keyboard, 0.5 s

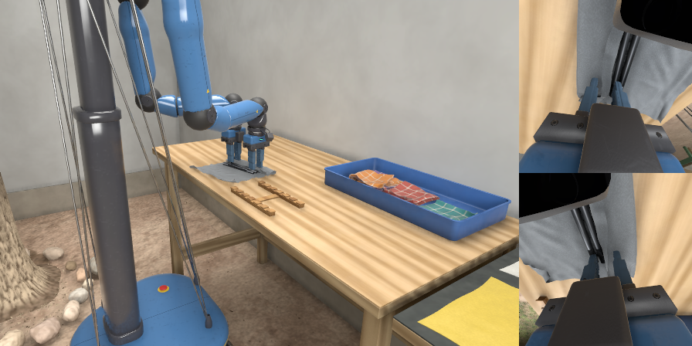R -8 447 1399, -1 100 1, 73 0 68, 28. L -97 447 1491, 1 100 -1, -68 0 -73, 28. Base. Camera 478, 0 32 95, 100 -1 0

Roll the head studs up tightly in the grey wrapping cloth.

R> x28 L> a1 s2 x28
